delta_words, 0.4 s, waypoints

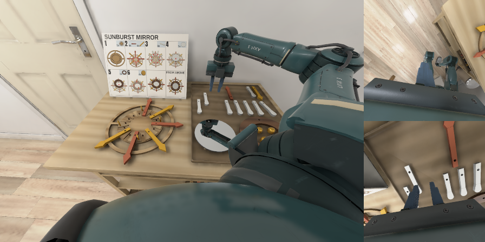R 161 313 523, -1 100 0, 99 1 -17, 28. L -377 212 8, 2 100 0, 81 -1 58, 0. Base. Head -37 46. Camera 1188, 0 72 70, 100 0 0

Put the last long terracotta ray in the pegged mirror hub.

R right 95 down 25 away 58 tipaway 1 ccw 6 L open 1 B500500500
